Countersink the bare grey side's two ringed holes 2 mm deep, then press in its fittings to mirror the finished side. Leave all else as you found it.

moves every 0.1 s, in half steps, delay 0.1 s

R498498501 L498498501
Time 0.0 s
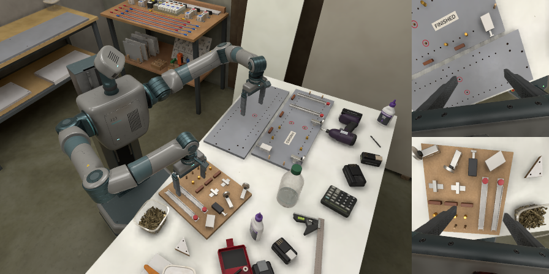C546 R478771434500600500425500434128e402715397 L556757545500600500425500434128e522714619

R498494501 L498494501
R498486501e502490501 L498484501e501486498
R496472501e502476501 L496470499e501472498
R496458501e502462501 L496456499e501456498
R496446501e502452501 L496444501e501446498
R498434501e503442503 L496432501e501438496
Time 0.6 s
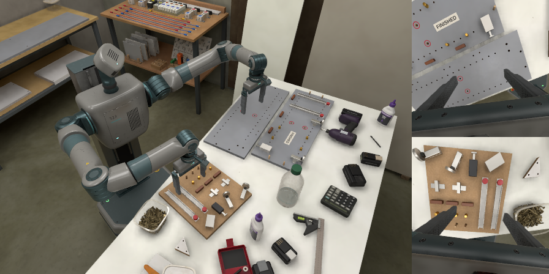C546 R478767434500600500425500434128e402712397 L556753545500600500425500434128e522711619

R498434501e503442503 L496434501e501440496
R498440501e503446503 L496440501e501444496
R496448501e502452501 L498448501e501448496
R498452499e502456501 L498452501e501450498
R498450499e502454501 L498450499e501450498
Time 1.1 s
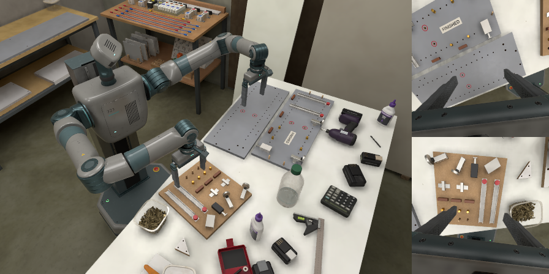C546 R478754434500600500425500434128e402700397 L556740545500600500425500434128e522699618

R498450499e502454501 L496450499e501450498
R496450501e502454501 L496450501e501450498
R496450501e502454501 L496448501e501450498
R496448501e502452501 L496448501e501448498
R496448501e504452501 L496448501e501448498
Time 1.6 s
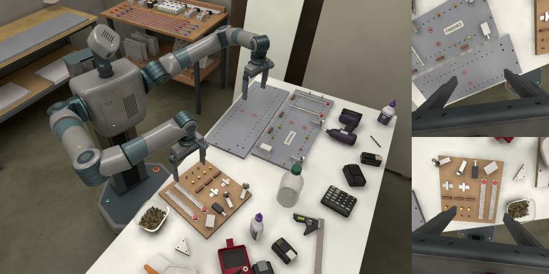C546 R478744434500600500425500434128e402689397 L556730545500600500425500434128e522689618

R496446501e504448501 L496444501e501444498
R498442501e504446501 L498442501e501442498
R498442501e502446501 L498440499e501440496
R498448501e502450501 L496446499e501444498
R496460501e502458501 L496458499e502450499
